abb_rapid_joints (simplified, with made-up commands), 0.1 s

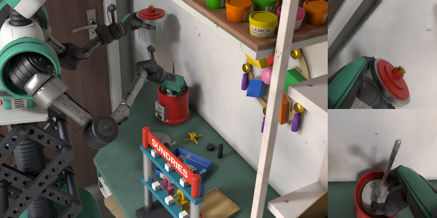R joints 46 29 -48 102 24 -71 74, 570 -45 122, 12 40 -91, 97 -25 1, 34, tips 15 13 125, 15 80 125, 6 44 74, -10 40 66, -21 39 59. L joints 36 16 -44 126 -48 -100 136, 527 132 356, 99 -10 -11, -10 -100 0, 96, tips 14 15 122, 20 -111 120, 3 -110 125, -13 -109 121, -29 -104 103. Torso joints 280. Base. Camera 72 -1568 1147, 24 79 -57, 96 -29 0
T_ROB_R: MoveAbsJ [45.9,29.2,-48.3,102.4,24.2,-71.2,74.1], v10, fine, tool0;
T_ROB_R: g_MoveTo 33.8;
T_ROB_R: Set_thumb [15.2,13.2,124.5];
T_ROB_R: Set_index [14.6,80.4,125.0];
T_ROB_R: Set_middle [6.4,43.7,74.0];
T_ROB_R: Set_ring [-9.9,40.0,65.8];
T_ROB_R: Set_little [-21.4,38.5,59.0];
T_ROB_L: MoveAbsJ [36.3,16.4,-44.0,125.7,-47.7,-100.0,136.2], v10, fine, tool0;
T_ROB_L: g_MoveTo 96.0;
T_ROB_L: Set_thumb [13.6,14.6,121.6];
T_ROB_L: Set_index [19.9,-111.4,120.4];
T_ROB_L: Set_middle [3.0,-109.7,124.9];
T_ROB_L: Set_ring [-13.4,-109.3,120.7];
T_ROB_L: Set_little [-29.4,-103.5,102.7];
Set_torso [280.0];
Set_base [0.0,0.0,0.0];

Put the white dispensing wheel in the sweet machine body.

T_ROB_R: MoveAbsJ [47.1,29.8,-48.4,103.5,25.3,-72.5,74.5], v50, fine, tool0;
T_ROB_R: Set_thumb [15.3,13.3,124.5];
T_ROB_R: Set_index [14.7,80.4,125.0];
T_ROB_R: Set_middle [5.7,43.4,73.7];
T_ROB_R: Set_ring [-10.0,40.3,65.4];
T_ROB_R: Set_little [-21.2,38.6,59.4];
T_ROB_L: MoveAbsJ [36.6,16.3,-44.0,125.9,-47.7,-100.2,135.9], v30, fine, tool0;
T_ROB_L: g_MoveTo 94.7;
T_ROB_L: Set_thumb [14.1,-11.6,126.7];
T_ROB_L: Set_index [20.1,-106.1,122.5];
T_ROB_L: Set_middle [5.5,-94.1,126.1];
T_ROB_L: Set_ring [-13.3,-102.6,122.6];
T_ROB_L: Set_little [-29.1,-100.6,104.7];
Set_torso [279.1];
Set_base [-0.1,-0.1,0.0];
